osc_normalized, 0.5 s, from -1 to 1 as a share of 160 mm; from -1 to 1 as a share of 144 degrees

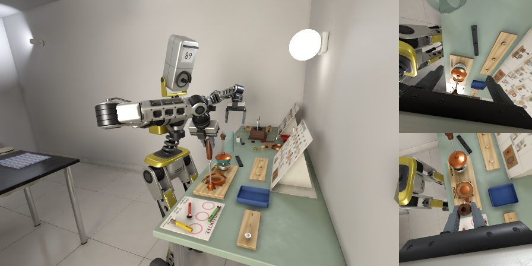R 357 -142 1049, -13 49 -86, 97 26 1, 26. L 249 306 1055, 9 -39 -92, 98 22 0, 98. Base. Camera 819 -798 1314, -59 76 -26, 80 60 -5

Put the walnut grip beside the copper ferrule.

[-0.003, -0.004, -0.013, 0.000, 0.000, 0.000, 1.00, -0.200, 0.739, -0.262, 0.035, 0.012, 0.087, -0.97, 0.000, 0.000, 0.000]
